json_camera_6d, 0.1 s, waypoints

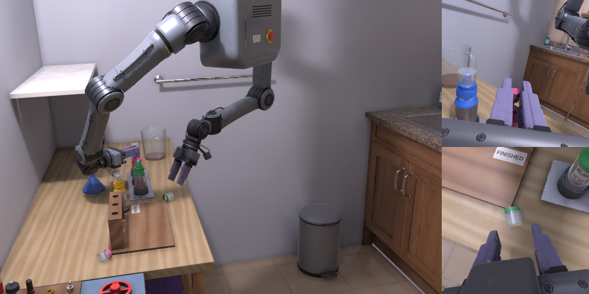R -169 122 1704, -40 91 -9, -66 -21 72, 46. L -345 11 1800, 70 -25 67, 72 20 -67, 13. Base. Camera 717, -3 -95 -31
{"right": {"position": [-0.169, 0.122, 1.704], "rotation": [-0.640, -0.344, -0.687, -0.659, -0.215, 0.721], "gripper": 0.046}, "left": {"position": [-0.345, 0.011, 1.800], "rotation": [-0.033, -0.948, -0.318, 0.715, 0.200, -0.670], "gripper": 0.013}, "base": [0.000, 0.000, 0.000]}

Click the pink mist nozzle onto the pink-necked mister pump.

{"right": {"position": [-0.169, 0.121, 1.704], "rotation": [-0.636, -0.352, -0.687, -0.660, -0.214, 0.720], "gripper": 0.046}, "left": {"position": [-0.345, 0.010, 1.799], "rotation": [-0.032, -0.951, -0.308, 0.716, 0.193, -0.671], "gripper": 0.000}, "base": [0.000, 0.000, 0.000]}
